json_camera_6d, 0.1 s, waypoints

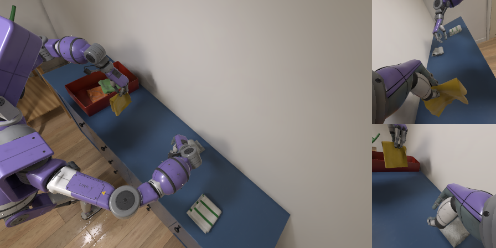R -71 118 940, -45 39 80, 6 -88 47, 13, tips 15 27 124, 15 67 125, 7 43 74, -10 40 66. L -342 -161 960, -19 52 83, -94 -33 -1, 0, tips 14 -34 125, 24 -49 125, 6 -49 127, -10 -43 56. Base. Camera 1000, 16 -53 -83
{"right": {"position": [-0.071, 0.118, 0.940], "rotation": [-0.890, -0.262, -0.374, 0.063, -0.881, 0.468], "gripper": 0.013, "thumb": [0.015, 0.027, 0.124], "index": [0.015, 0.067, 0.125], "middle": [0.007, 0.043, 0.074], "ring": [-0.010, 0.040, 0.066]}, "left": {"position": [-0.342, -0.161, 0.960], "rotation": [-0.272, 0.786, -0.555, -0.943, -0.332, -0.009], "gripper": 0.000, "thumb": [0.014, -0.034, 0.125], "index": [0.024, -0.049, 0.125], "middle": [0.006, -0.049, 0.127], "ring": [-0.010, -0.043, 0.056]}, "base": [0.000, 0.000, 0.000]}

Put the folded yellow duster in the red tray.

{"right": {"position": [-0.071, 0.117, 0.940], "rotation": [-0.891, -0.269, -0.366, 0.074, -0.881, 0.468], "gripper": 0.013, "thumb": [0.015, 0.026, 0.124], "index": [0.014, 0.067, 0.125], "middle": [0.006, 0.043, 0.074], "ring": [-0.010, 0.039, 0.065]}, "left": {"position": [-0.369, -0.177, 0.959], "rotation": [-0.171, 0.814, -0.555, -0.964, -0.255, -0.077], "gripper": 0.001, "thumb": [0.017, -0.055, 0.118], "index": [0.022, -0.042, 0.122], "middle": [0.005, -0.040, 0.121], "ring": [-0.010, -0.042, 0.057]}, "base": [0.000, 0.000, 0.000]}
